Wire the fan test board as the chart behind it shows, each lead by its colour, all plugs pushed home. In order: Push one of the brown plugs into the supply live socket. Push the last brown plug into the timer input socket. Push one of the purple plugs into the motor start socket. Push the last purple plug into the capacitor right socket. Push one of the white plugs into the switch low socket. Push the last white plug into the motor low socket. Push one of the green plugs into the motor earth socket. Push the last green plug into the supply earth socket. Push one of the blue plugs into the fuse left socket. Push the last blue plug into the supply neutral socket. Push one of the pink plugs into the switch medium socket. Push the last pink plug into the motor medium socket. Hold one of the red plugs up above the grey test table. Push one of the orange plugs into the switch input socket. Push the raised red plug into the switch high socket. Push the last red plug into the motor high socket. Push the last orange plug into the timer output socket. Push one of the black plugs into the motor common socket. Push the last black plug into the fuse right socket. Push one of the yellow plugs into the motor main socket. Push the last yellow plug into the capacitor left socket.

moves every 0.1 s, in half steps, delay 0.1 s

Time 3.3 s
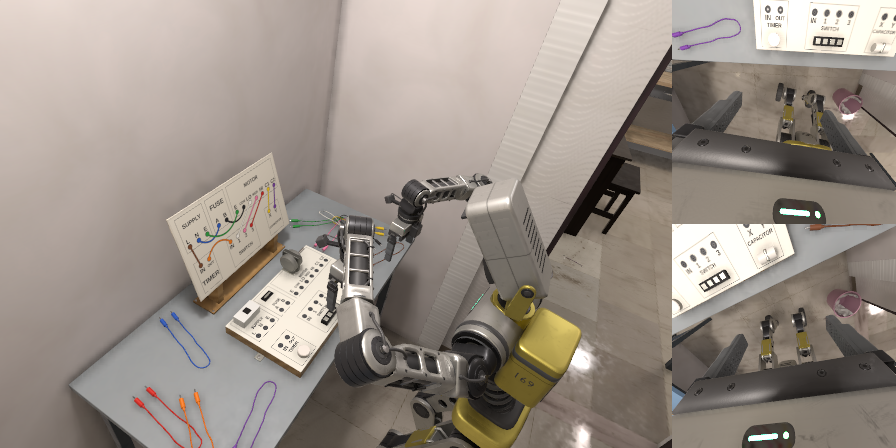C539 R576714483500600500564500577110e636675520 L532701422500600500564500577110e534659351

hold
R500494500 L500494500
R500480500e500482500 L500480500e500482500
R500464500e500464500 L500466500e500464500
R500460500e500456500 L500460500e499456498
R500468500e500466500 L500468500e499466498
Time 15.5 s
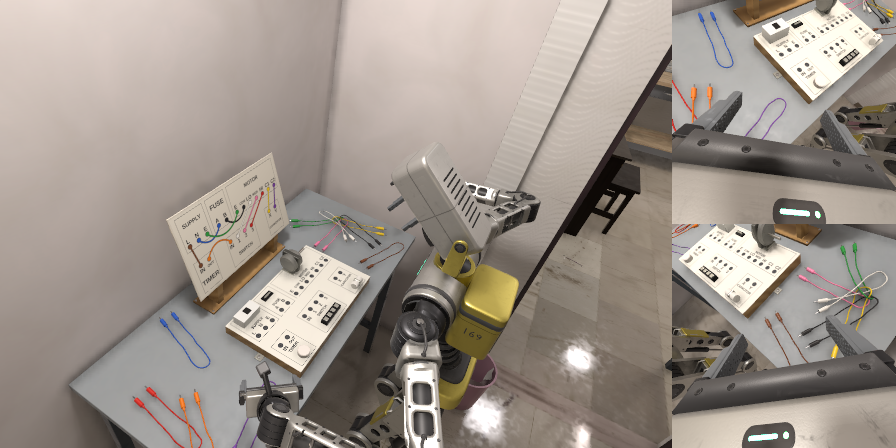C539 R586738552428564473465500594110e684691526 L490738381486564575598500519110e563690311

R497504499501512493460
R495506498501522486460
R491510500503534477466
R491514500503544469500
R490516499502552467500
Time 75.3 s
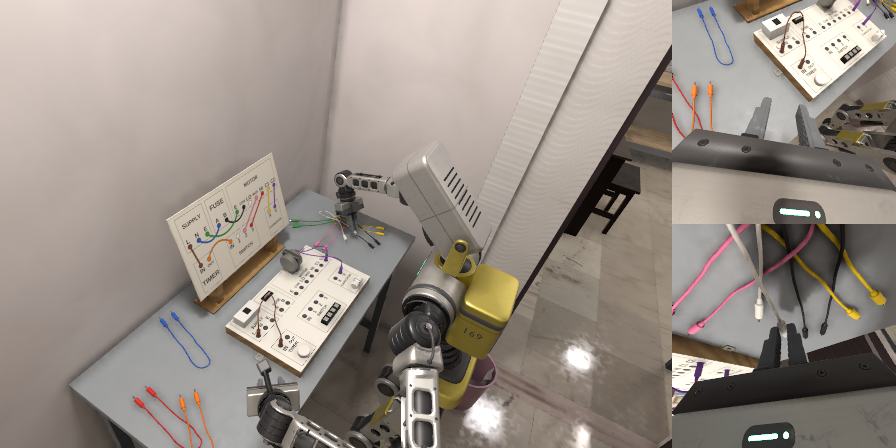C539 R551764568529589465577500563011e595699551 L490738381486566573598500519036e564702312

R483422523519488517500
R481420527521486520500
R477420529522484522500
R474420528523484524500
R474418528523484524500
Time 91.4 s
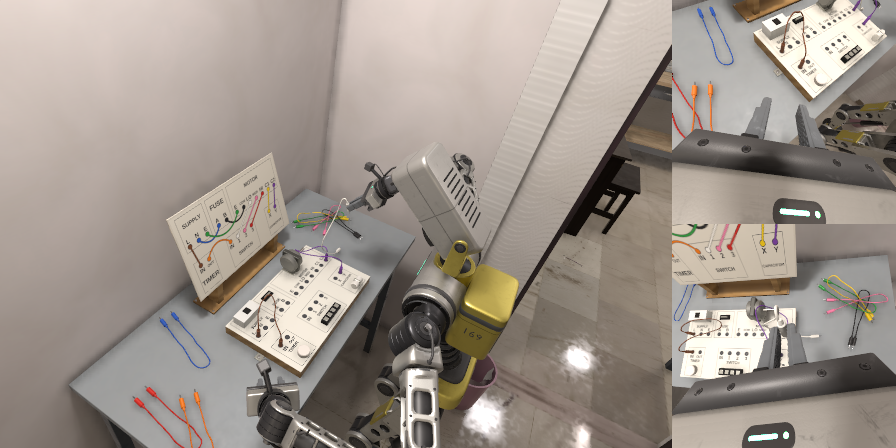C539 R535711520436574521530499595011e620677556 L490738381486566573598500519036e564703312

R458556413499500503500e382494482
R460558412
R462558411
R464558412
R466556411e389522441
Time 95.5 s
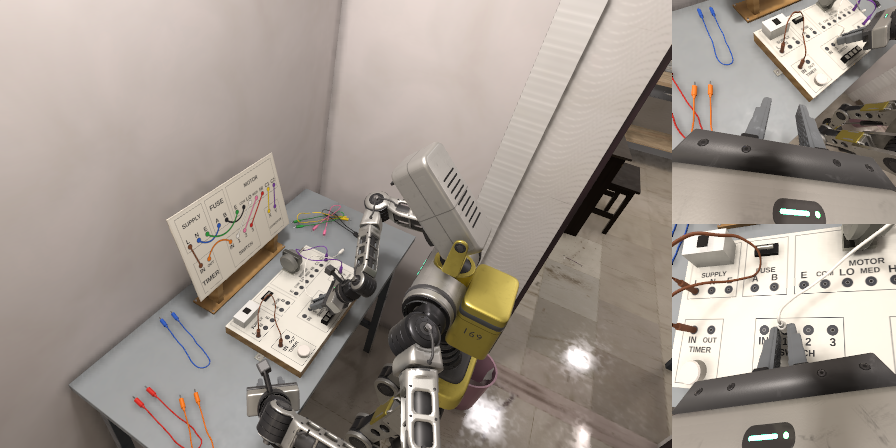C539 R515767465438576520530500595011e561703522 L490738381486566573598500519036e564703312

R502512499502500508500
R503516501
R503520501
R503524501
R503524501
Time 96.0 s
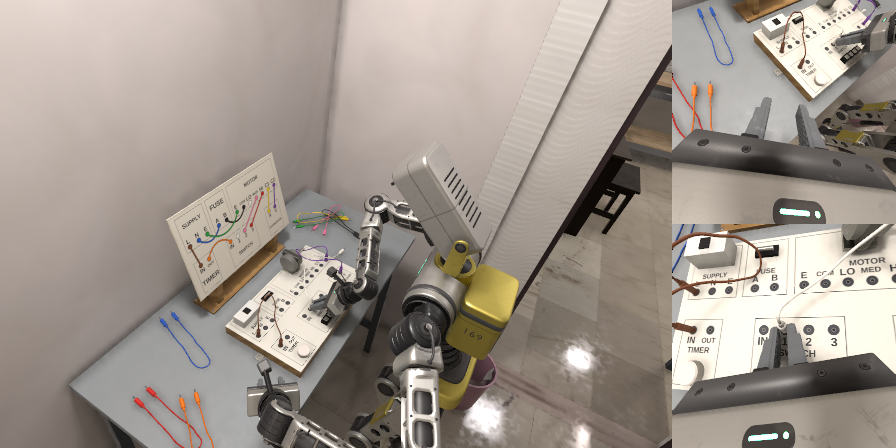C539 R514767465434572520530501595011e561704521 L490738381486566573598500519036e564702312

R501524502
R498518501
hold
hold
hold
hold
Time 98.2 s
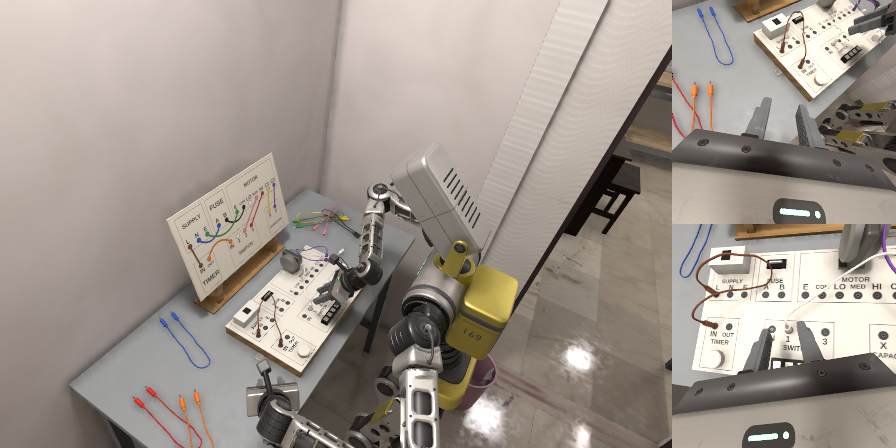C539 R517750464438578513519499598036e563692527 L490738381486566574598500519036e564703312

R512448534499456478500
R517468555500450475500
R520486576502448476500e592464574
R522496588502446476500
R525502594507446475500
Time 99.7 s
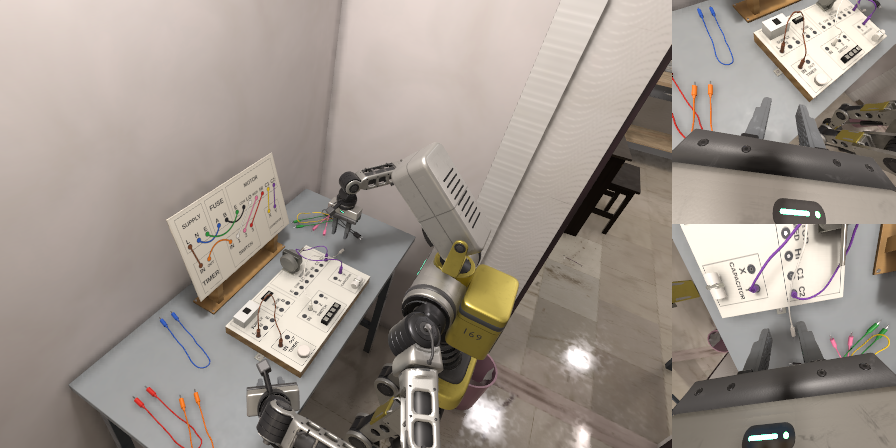C539 R534743532499600498407500538036e604679554 L490738381486566573598500519036e564703312

R506500536510482497500
R503500517
R501500506502498499500
hold
hold
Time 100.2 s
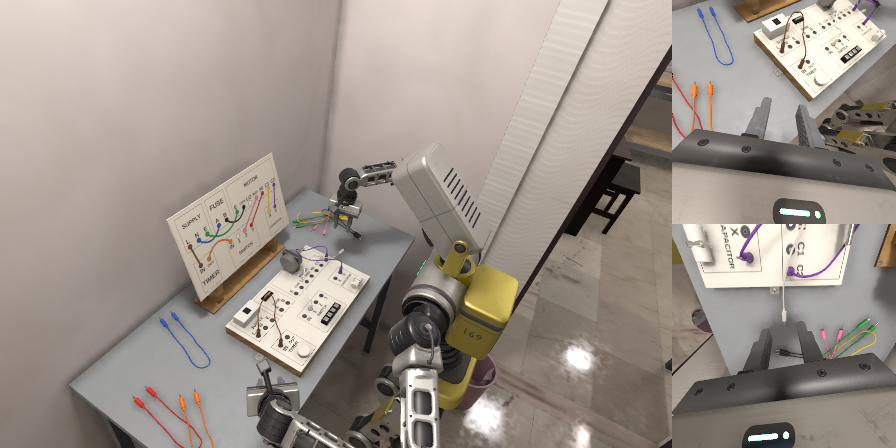C539 R535743537501600502405500530036e604679554 L490738381486566573598500519036e564703312

R502514503506502499485
R505530509513504495500
R508548514520508491500
R508560518525512491500
R511564519526512490500e467512491
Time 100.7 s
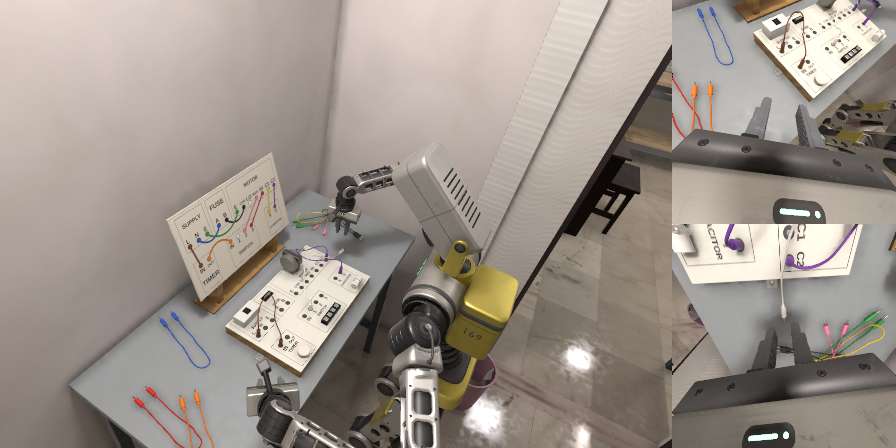C539 R537752539507599515406501535021e600682553 L490738381486566573598500519036e564703312

R511564519528512489500e461514488
R511564519528512489500e453518483
R508564518526512490500
R507558517523510492500
R508552514518508492500
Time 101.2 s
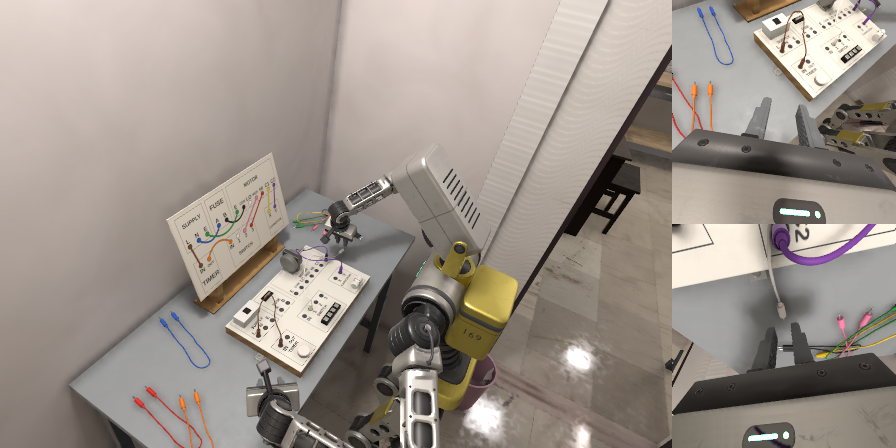C539 R539769544519591536411500545021e589687549 L490738381486566573598500519036e564703312

R507548508511506496500
R501540502
R500530500
R500520500500500500500
hold
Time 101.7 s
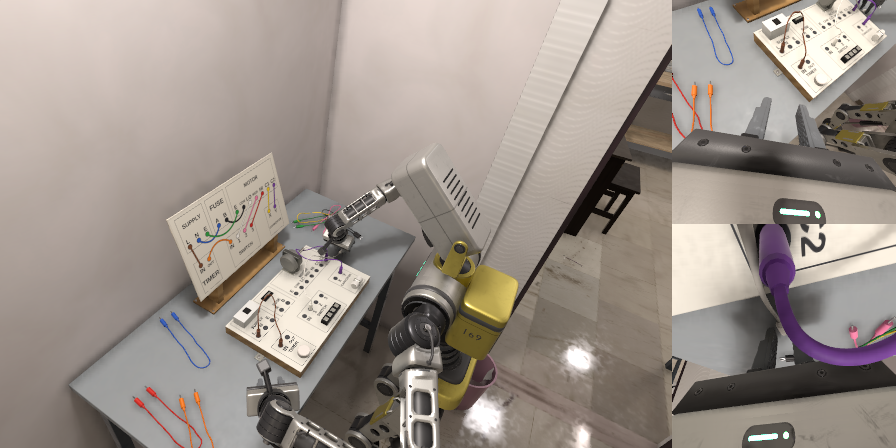C539 R540778545522589540412500548021e586693547 L490738381486566573598500519036e564703312

hold
hold
R500500500500500500479
hold
hold
hold
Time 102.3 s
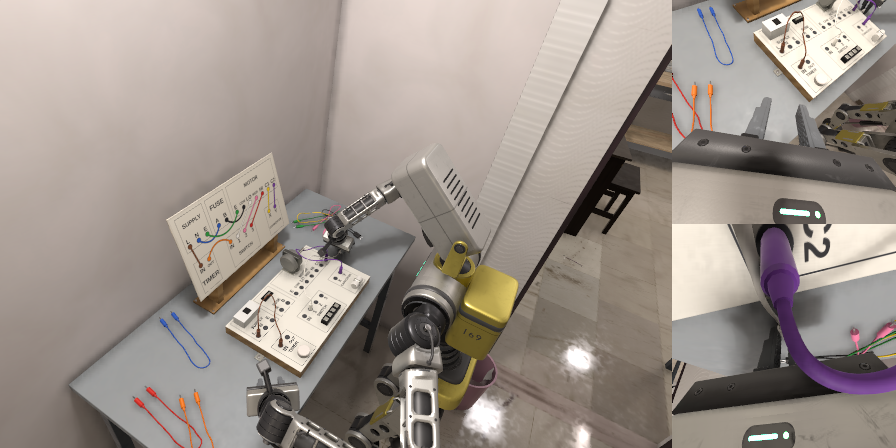C539 R540779545522589540412500548011e585693547 L490738381486566573598500519036e564703312

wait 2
R500492500
R500482500
R499466498
R497454495497504502500
R493444488492512507500e513466507
R488442475484520512500
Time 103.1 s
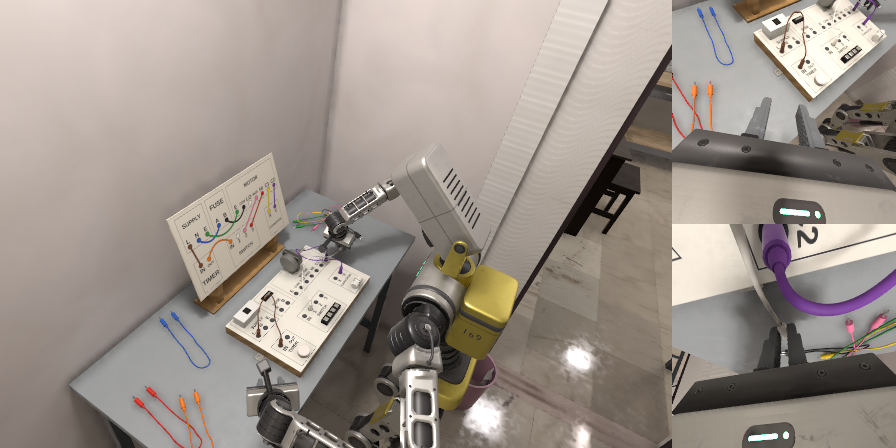C539 R539769544521590537414499551011e588688548 L490738381486566573598500519036e564703312

R482446460476530518500
R476452449470540524500
R469452441467544530500
R466452439467546535500
R463456438469548538500
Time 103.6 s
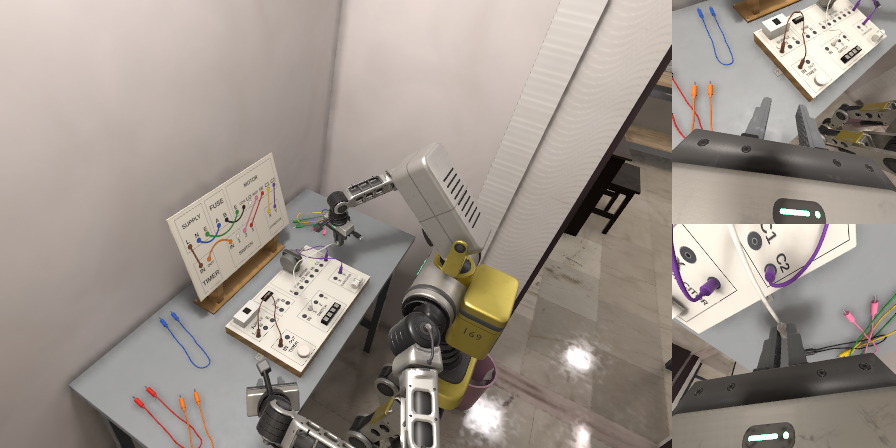C539 R533757532509599510434498575011e595684552 L490738381486566573598500519036e564703312

R460460437472550541500
R458466437477548545500e531498510
R456470438483548547500e525500509
R455476436485548547500e508504502
R455480436490548547500
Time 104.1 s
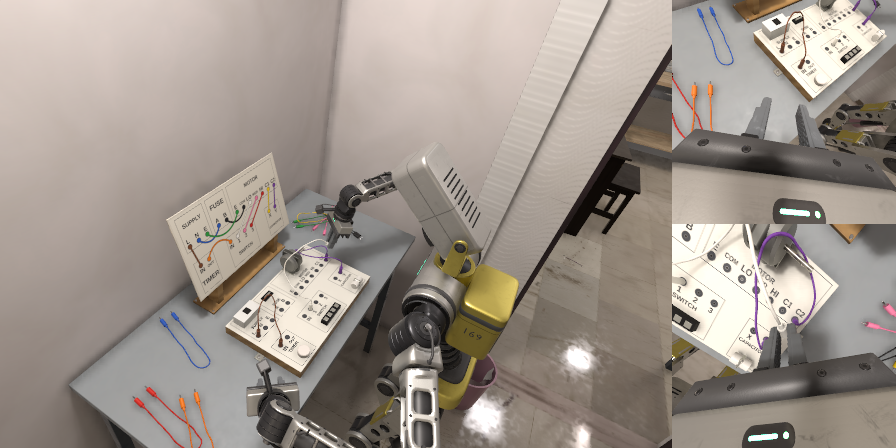C539 R522747516469595494474498597011e602685554 L490738381486566573598500519036e564702312

R456482438495548549500
R455482440498548549500
R458488446500546546500
R464498452503540542500
R473518465502530533500
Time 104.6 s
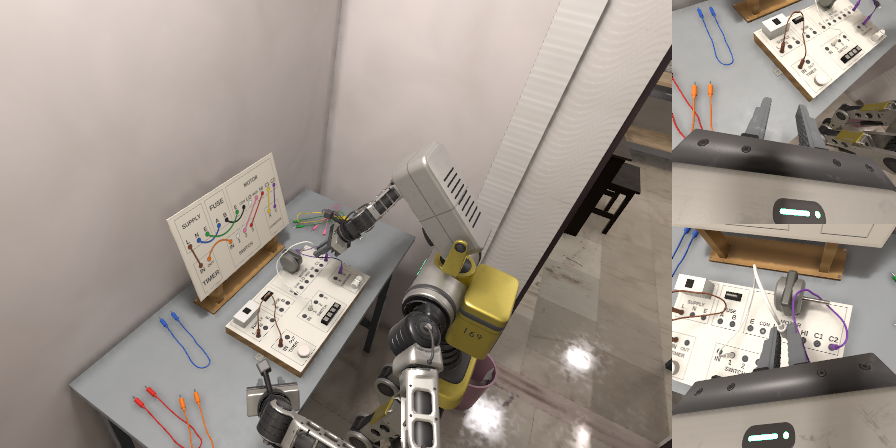C539 R511743500434574513517498599011e589693549 L490738381486566573598500519036e564702312

R483540478501520522500
R491560491502512512500e477548479
R496570497e490542487
R500564500e498532492
R502552499
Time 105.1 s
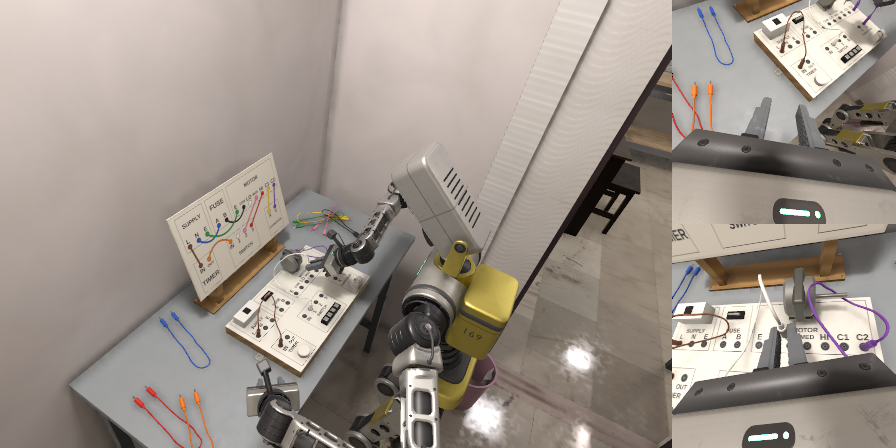C539 R508757496426563524530499595011e583705543 L490738381486566573598500519036e564703312

R502534499
R500518500
R500508500
hold
hold
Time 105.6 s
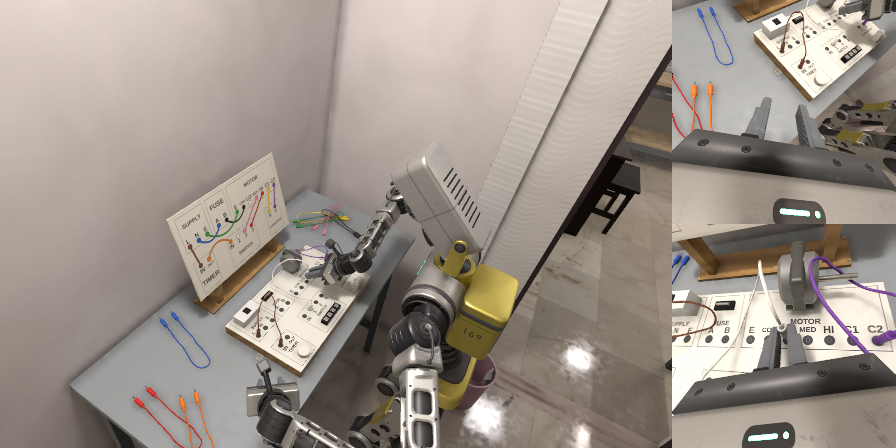C539 R508763495426563524530499595011e583708542 L490738381486566573598500519036e564703312

hold
R498500501
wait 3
R502502499
R502506499498500501500
R500510500
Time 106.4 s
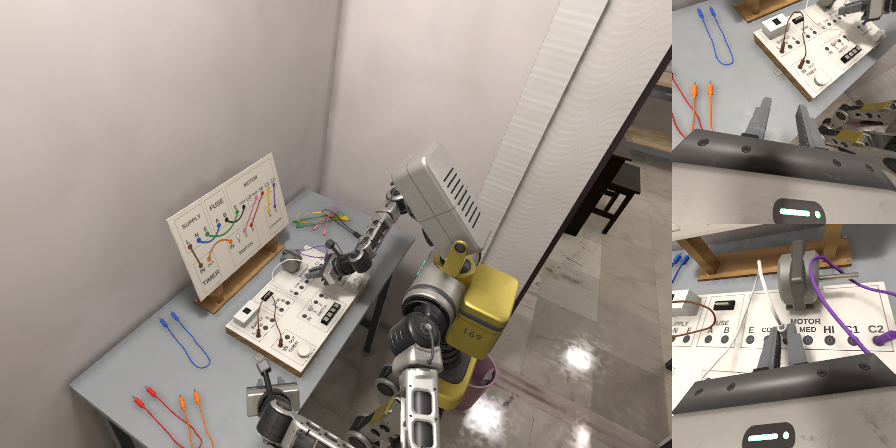C539 R508764495426563524530500595011e583708542 L490738381486566573598500519036e564703312

R498510501
R500508500
R502508499501500502500
R500510500
R500512500
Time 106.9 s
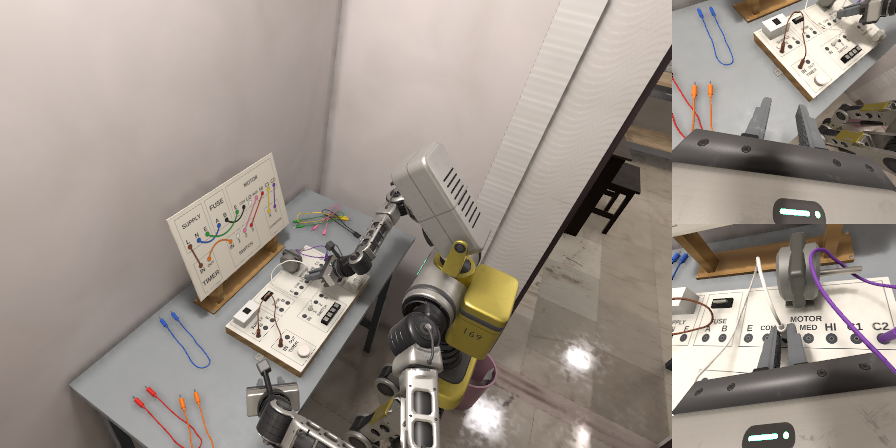C539 R508766495425562523530500595011e583710542 L490738381486566573598500519036e564703312

R500514500
R501520502
R501522502
R501522502
R501524502
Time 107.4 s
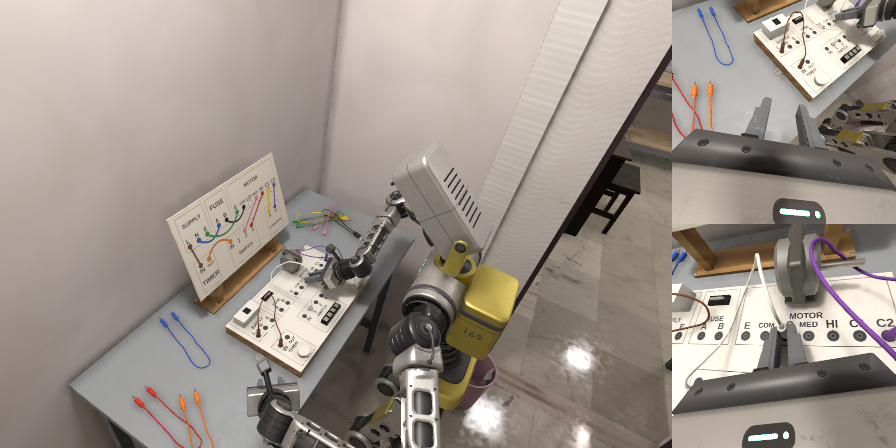C539 R508768495424561524530500595011e584712542 L490737380486566573598500519036e564702312

R501524502e496502497
R501518502
hold
hold
R501508502
R503498501499500494510
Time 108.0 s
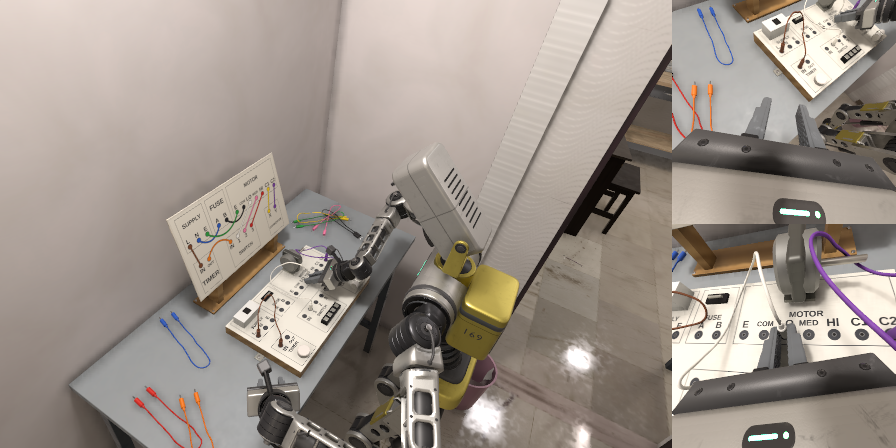C539 R508769495424561524530500595011e583712541 L490738380486566574598500519036e564703312

R502498499498500497507
R502496499
hold
R500498500
R502492499
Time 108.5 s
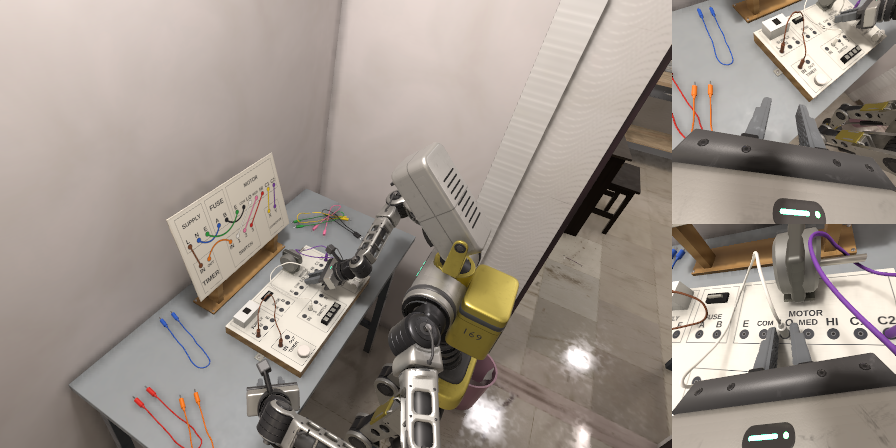C539 R508769495425562523530501595018e584711542 L490738381486566573598500519036e564703312

R504482500
R508466498
R510450497501502497518e498470508
R510436497499508494500e490460506
R509428500494516490500e484460500
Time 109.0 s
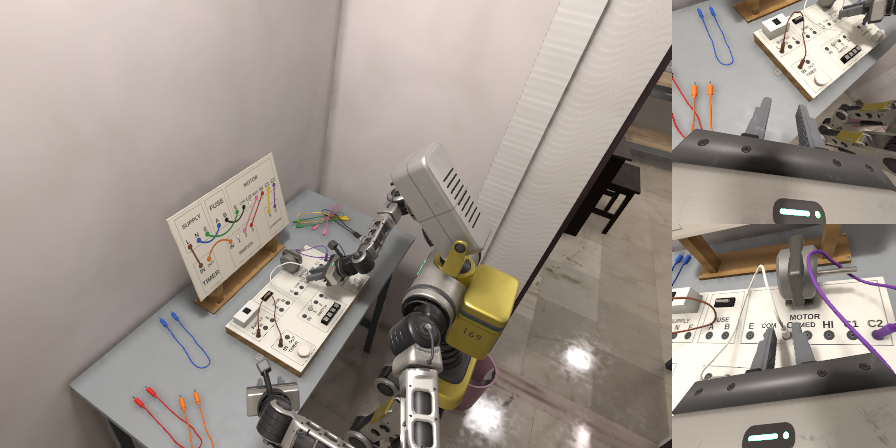C539 R510760495426563524531500595036e583705543 L490737381486566573598500519036e564702312

R509430504490528483500e475462493
R510434510486538476500e468462484
R510448522481548470500e470466483
R511464533477554467500
R510482547473556469500
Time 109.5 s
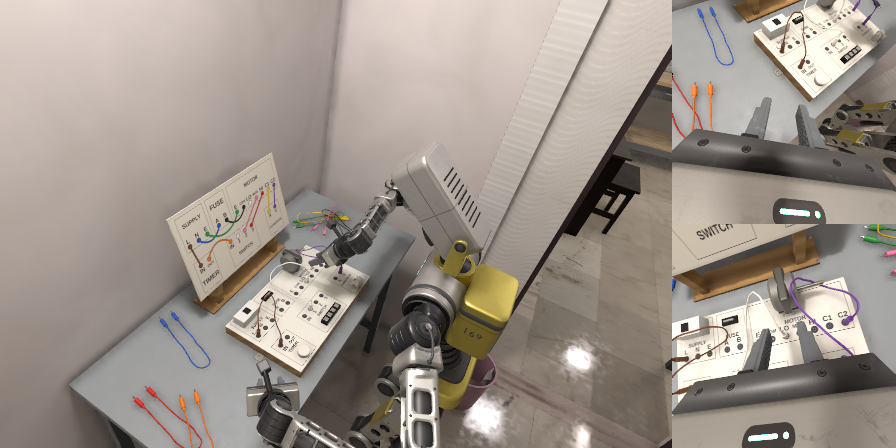C539 R513744498451580535560502580036e577697540 L490738381486566573598500519036e564703312

R510494559471556473500
R508502567467556475500
R508504567465554478500
R505504566463554484500
R505502566463556487500
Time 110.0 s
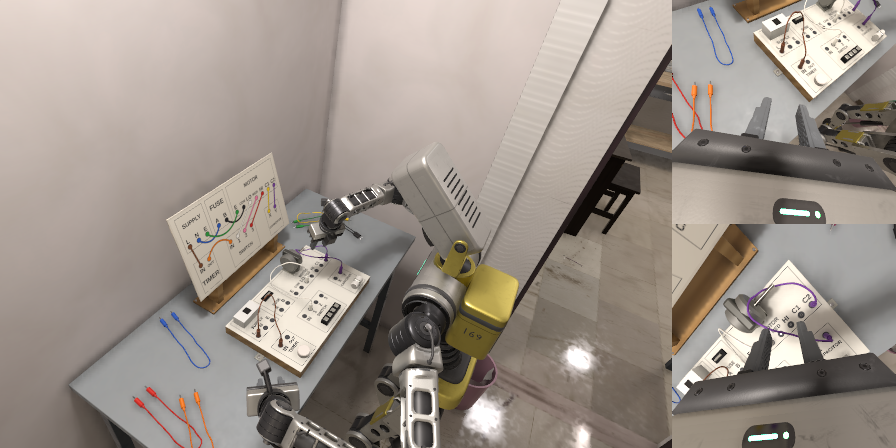C539 R515742516490597521594502534036e581698543 L490738381486566573598500519036e564703312

R504502564460556490500e525506516
R500504562460554495500e528504517
R498504561461554499500
R496508562461556504500
R494512563461556508500
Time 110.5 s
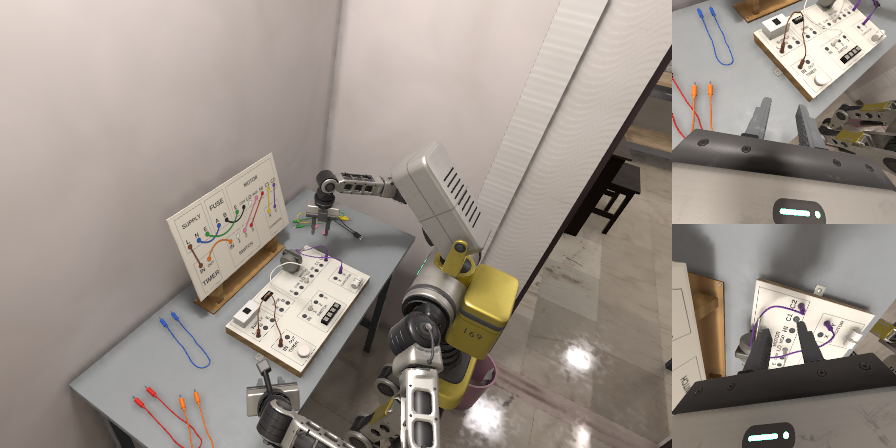C539 R515743531497599489599501488036e588701547 L490738381486566573598500519036e564702312

R491516562461554513500
R489516561463554516500
R488516564465556520500
R489516566468556525500
R487516567470554528500
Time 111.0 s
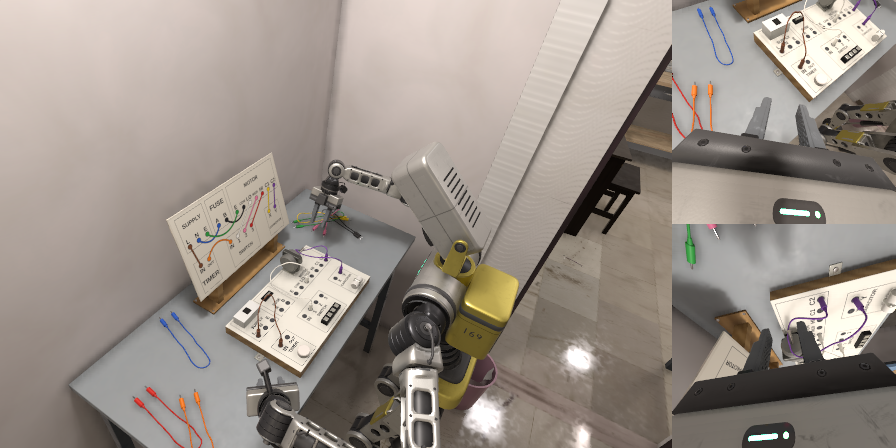C539 R513747548471589463580501440036e600708551 L490738381486566573598500519036e564702312

R486516570474554531500
R485516571476554532500
R489512566480550530500e550524504
R491510558483542528500
R493506541488530520500
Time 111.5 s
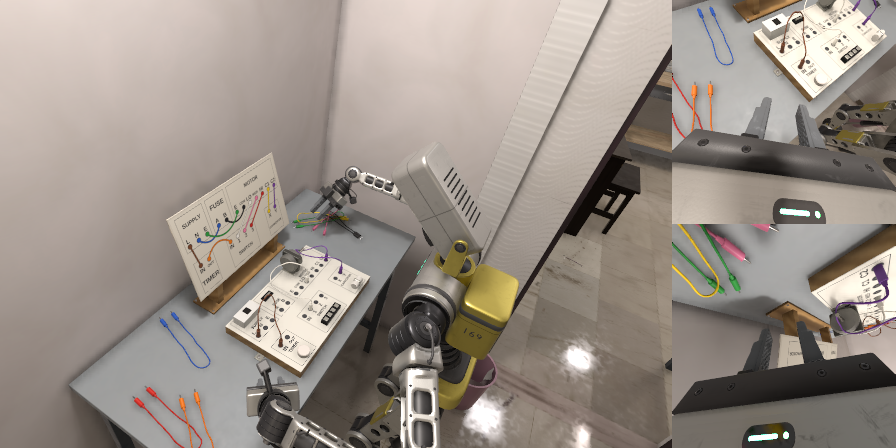C539 R509751565433567469543501410036e612716551 L490738381486566573598500519036e564703312

R496504525493520513500
R497502511497510506500
R499502503
hold
hold
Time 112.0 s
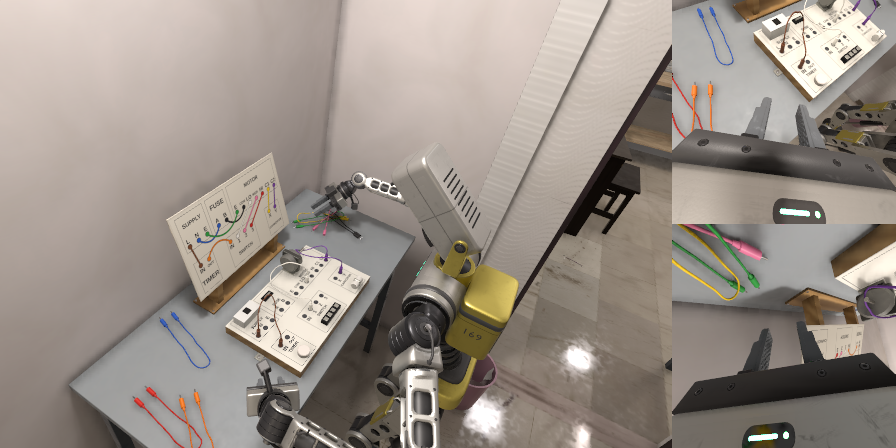C539 R509752570424560475531500405036e615717551 L490738381486566573598500519036e564703312

B504500500
B516500500
B529500500
B536500499
B531500499
B516500500
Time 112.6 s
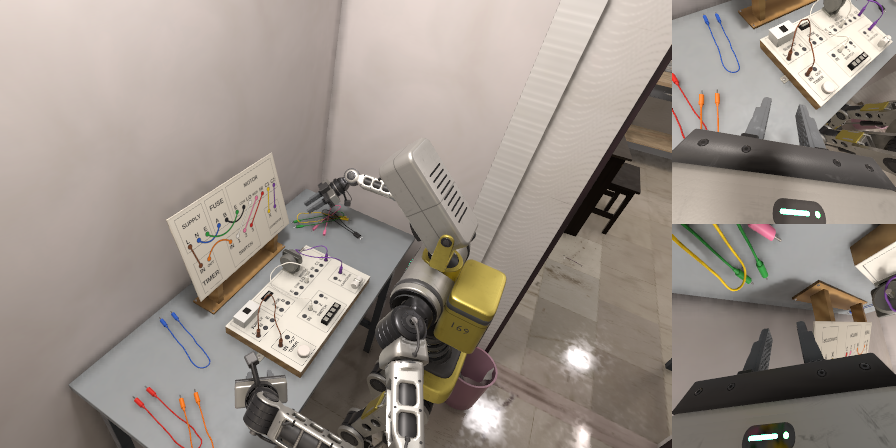C539 R498752576424560475531500405036e603717557 L479738387486566573598500519036e553703319

hold
hold
hold
hold
hold
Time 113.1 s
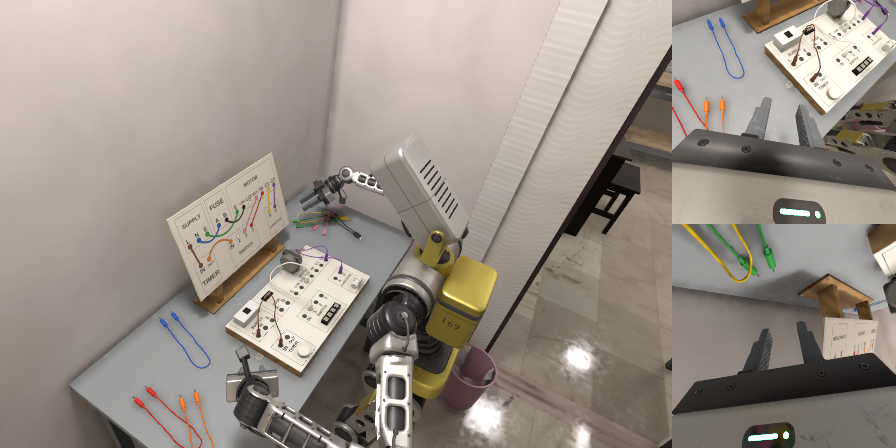C539 R496752577424560475531500405036e602717558 L478738388486566573598500519036e552703319

hold
R500514500500500500485
R500532500
R500552500501502497500
R499562498
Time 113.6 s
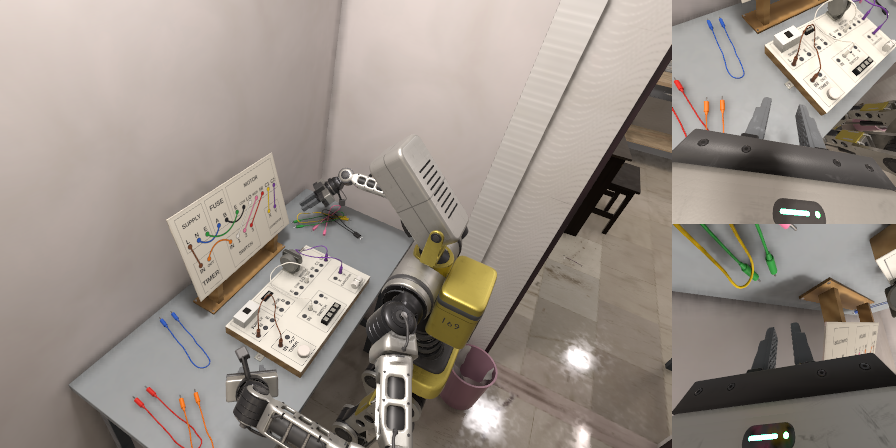C539 R497756577424560475531500405021e602720557 L478738388486566573598500519036e552703319

R499570498
R500570500502502499500
R498564501
R500554500
R500538500
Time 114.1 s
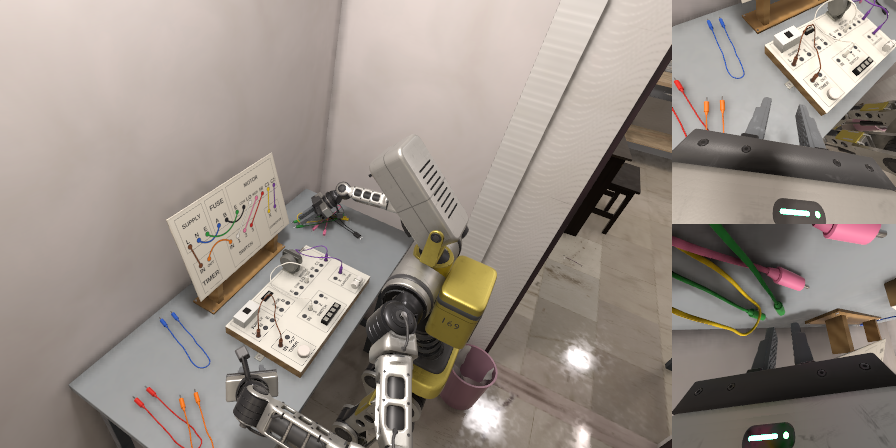C539 R496774577424561477530500405021e598727553 L478738388486566573598500519036e552703319

R501524502
R500512500
R500504500
hold
R500500500499500498479
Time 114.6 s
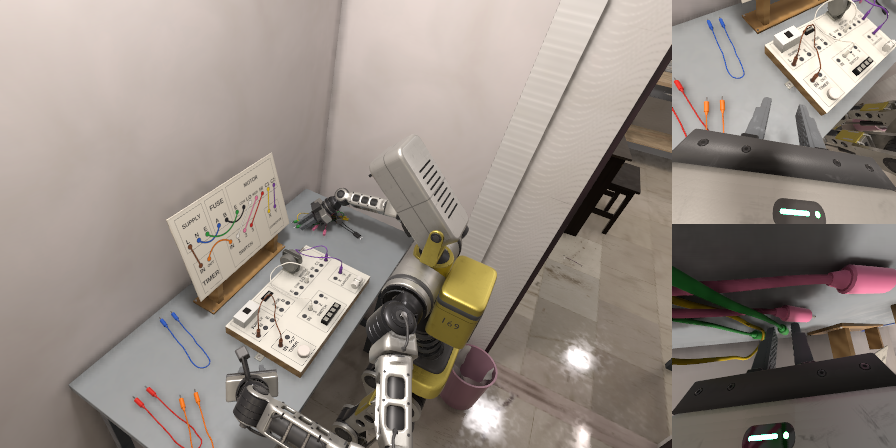C539 R496778577424561477530500405021e597728552 L478738388486566573598500519036e552703319

hold
hold
hold
hold
hold
R500492500
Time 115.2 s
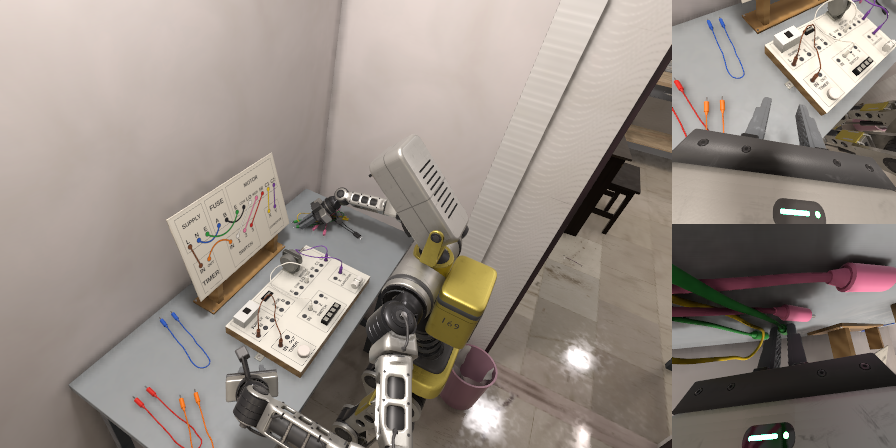C539 R496778577425562476530500405010e596728552 L478738388486566573598500519036e552703319

R500480500
R501464502
R503452501502496499500
R510440501503488494500
R517430502507478487500
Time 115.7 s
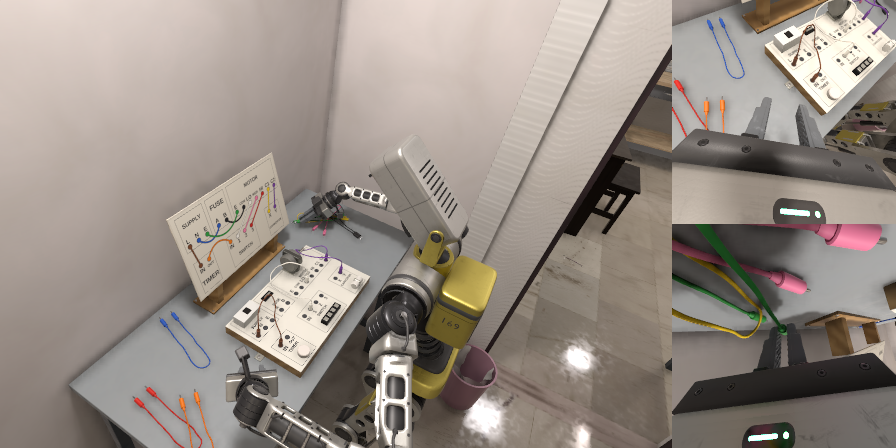C539 R498766577428564474535501406010e599723555 L478738388486566573598500519036e552703319

R528426505512466480500
R536424507516456475500e465434520
R543424510518450471500
R546422513521446472500
R546424513524444473500
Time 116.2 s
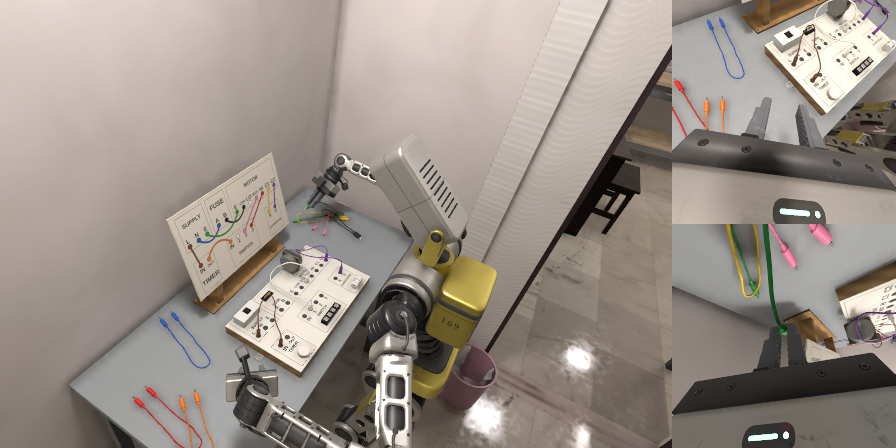C539 R507748580455581462567502426010e590707559 L478738388486566573598500519036e552703319

R546424516527444475500
R546422516529444479500
R545420518531444482500
R543420519535444485500
R542420522535444489500
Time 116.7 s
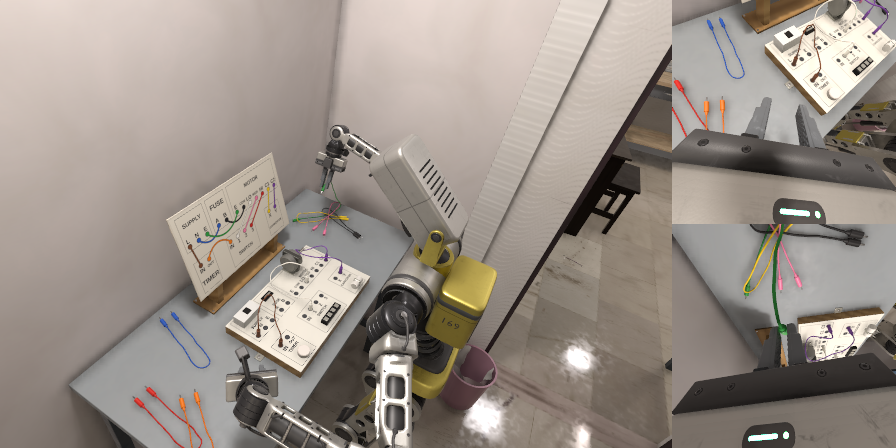C539 R520725585491597476596503474010e582691558 L478738388486566573598500519036e552703319

R541420523535444492500
R539420524536444496500
R536420523537446500500e538458511
R534418524536446503500e547452510
R533416523534446508500e556460510
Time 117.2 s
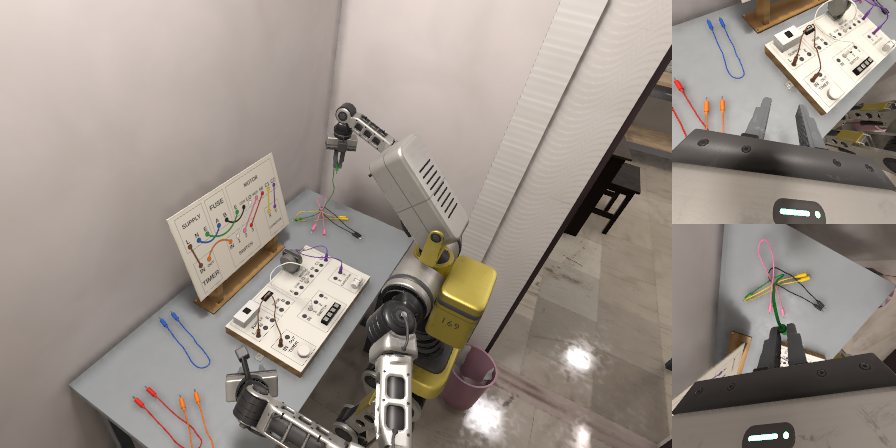C539 R529706591497600504598502520010e591679560 L478738388486566573598500519036e552703319

R531418522534446511500e558472509
R531418522531446515500
R528416521530446517500
R527414519528446521500
R526414518527446524500
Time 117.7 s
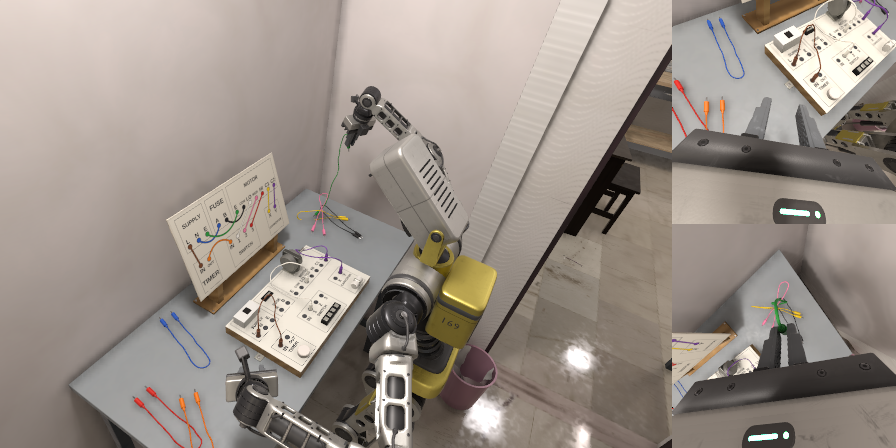C539 R537683596475593526576502565010e606674562 L478738388486566574598500519036e552703319

R525414516525446527500
R524416514521446529500
R522422511517450527500
R519434510515458523500
R513454507512472516500
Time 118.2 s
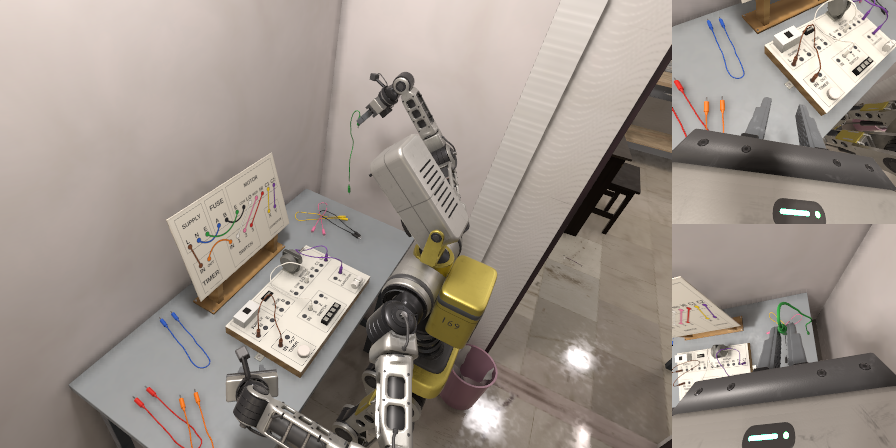C539 R543662599442578523538501593010e615674562 L478738388486566573598500519036e552703319

R507472505506482510500
R503486501
R500494500501496502500
R500498500
hold
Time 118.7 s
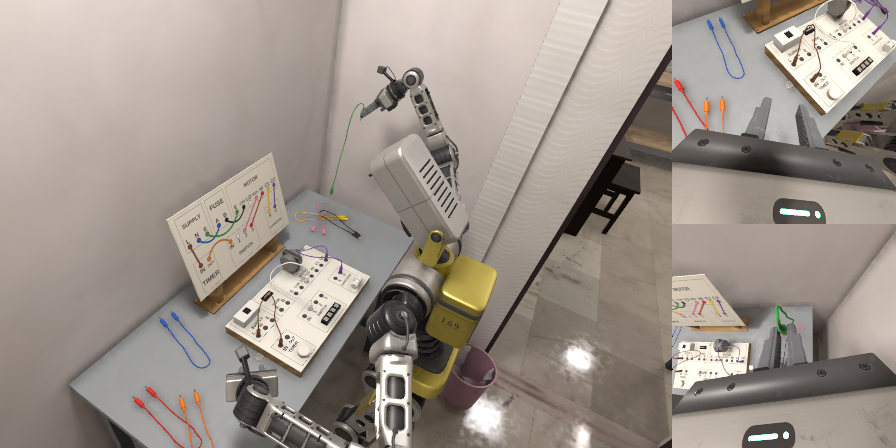C539 R544658600436574520529500596010e616673562 L478738388486566573598500519036e552703319

hold
hold
hold
hold
hold
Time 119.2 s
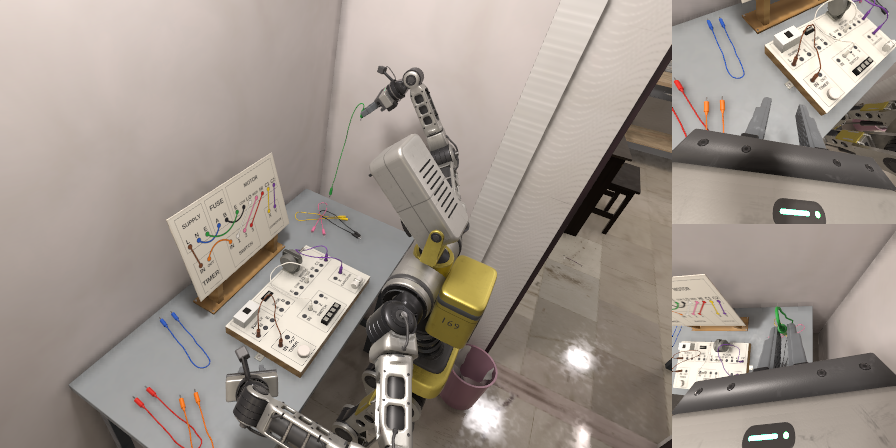C539 R544658600436574520530500596010e616673562 L478738388486566573598500519036e552703319

hold
hold
hold
hold
hold
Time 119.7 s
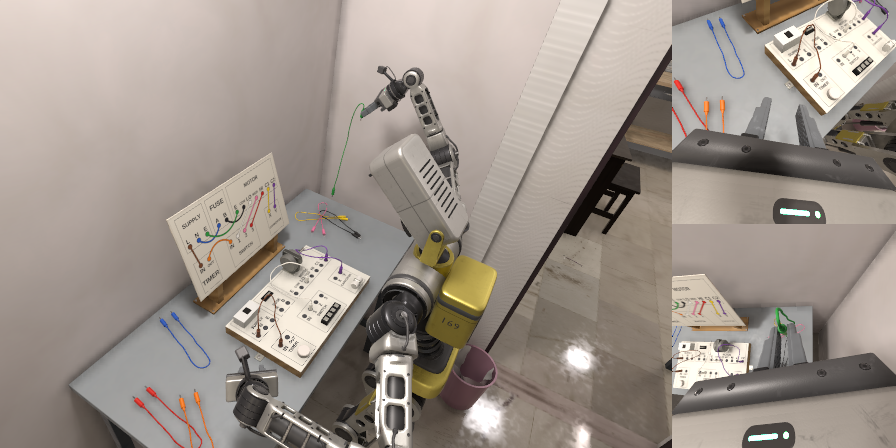C539 R544658600436574520530500596010e616673562 L478738388486566573598500519036e552703319

hold
hold
hold
hold
hold
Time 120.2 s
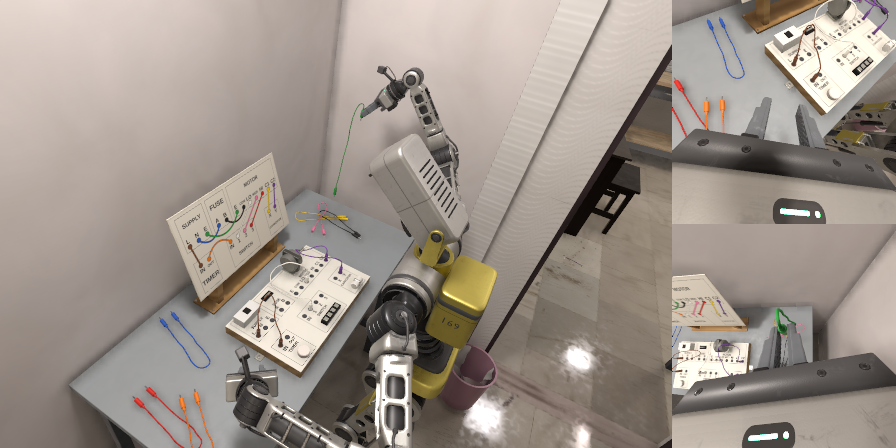C539 R544658600436574520530500596010e616673562 L478738388486566573598500519036e552703319

hold
hold
hold
hold
hold
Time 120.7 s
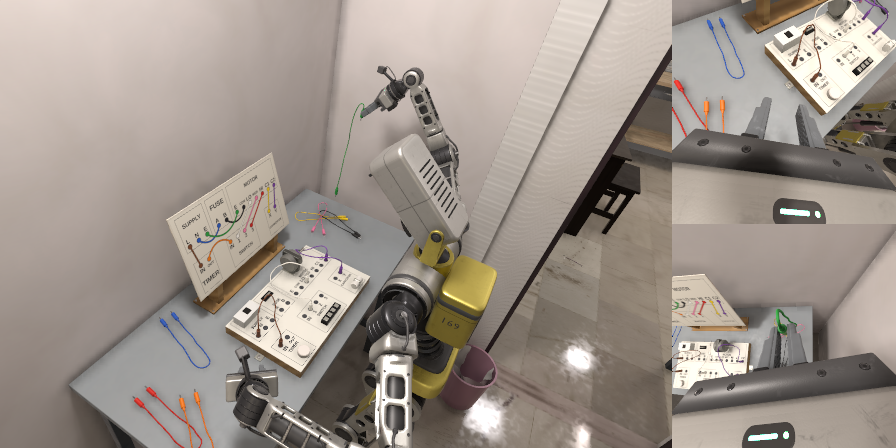C539 R544658600436574520530500596010e616673562 L478738388486566573598500519036e552703319

hold
hold
hold
hold
hold
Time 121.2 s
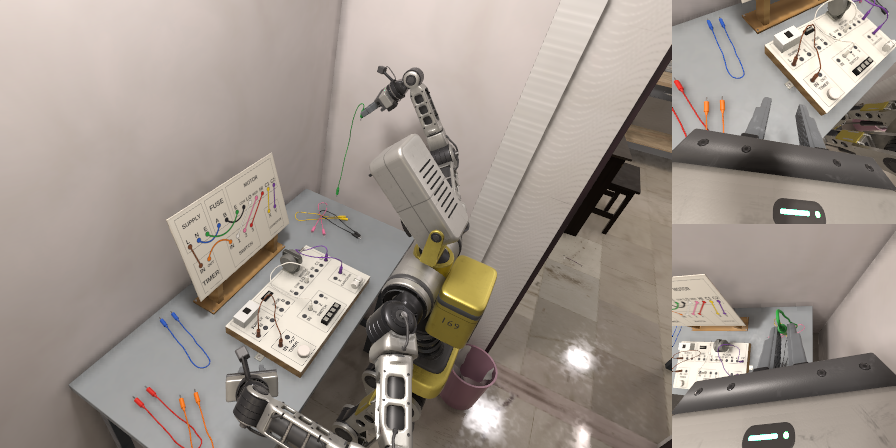C539 R544658600436574520530500596010e616673562 L478738388486566573598500519036e552703319

hold
hold
hold
hold
hold
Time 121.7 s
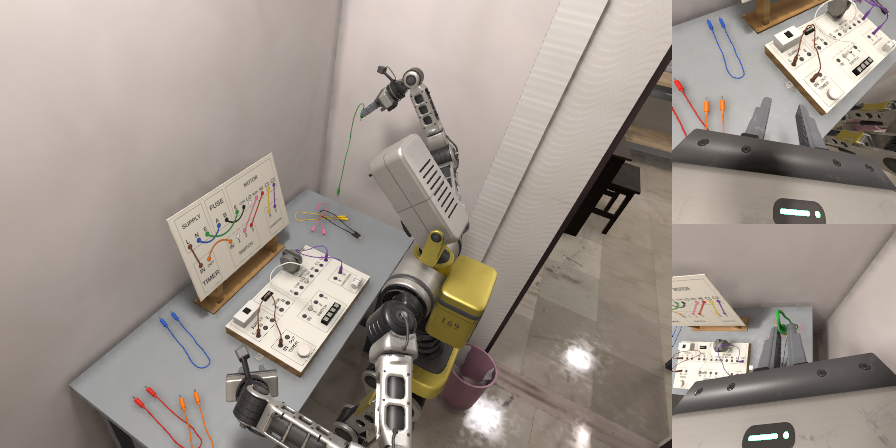C539 R544658600436574520530500596010e616673562 L478738388486566573598500519036e552703319

hold
hold
hold
R500506491
R501512477
